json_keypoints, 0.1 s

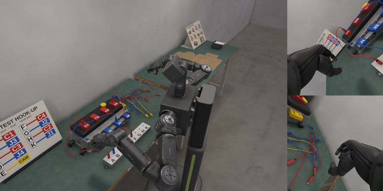R 381 -427 237, 30 -12 -95, 92 29 25, 15, tips 14 20 90, 14 58 91, 5 37 62, -8 34 56, -18 33 50. L 381 430 235, 30 11 -95, -92 29 -26, 14, tips 12 -21 104, 13 -59 105, 5 -36 62, -8 -34 56, -18 -33 50. Base. Camera -135 1079 1137, 30 -76 -58, -93 -37 1
{"right": {"points": [345.7, -412.6, 350.7, 365.3, -432.0, 232.7, 397.6, -421.9, 241.5], "thumb": [13.6, 19.8, 90.3], "index": [14.4, 58.1, 91.0], "middle": [5.4, 36.6, 62.4], "ring": [-8.1, 34.1, 55.8], "little": [-18.1, 33.1, 50.2]}, "left": {"points": [345.3, 416.6, 348.4, 365.4, 435.0, 230.3, 397.1, 424.9, 239.1], "thumb": [12.5, -20.6, 104.0], "index": [12.5, -58.9, 105.3], "middle": [5.4, -36.2, 62.1], "ring": [-8.3, -33.5, 55.8], "little": [-18.1, -33.0, 49.8]}, "base": [0.0, 0.0, 0.000]}

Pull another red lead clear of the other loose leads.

{"right": {"points": [344.8, -414.2, 350.6, 364.5, -433.3, 232.4, 396.9, -423.2, 241.4], "thumb": [13.6, 19.6, 90.4], "index": [14.3, 57.5, 91.2], "middle": [4.6, 36.6, 62.6], "ring": [-8.1, 34.1, 56.0], "little": [-18.0, 33.2, 50.1]}, "left": {"points": [344.2, 415.2, 349.1, 364.5, 434.0, 231.1, 396.2, 423.9, 240.0], "thumb": [11.8, -20.2, 104.0], "index": [12.8, -59.1, 105.3], "middle": [5.4, -36.4, 62.0], "ring": [-8.3, -33.4, 55.8], "little": [-18.1, -33.1, 49.3]}, "base": [5.9, 5.0, 0.005]}
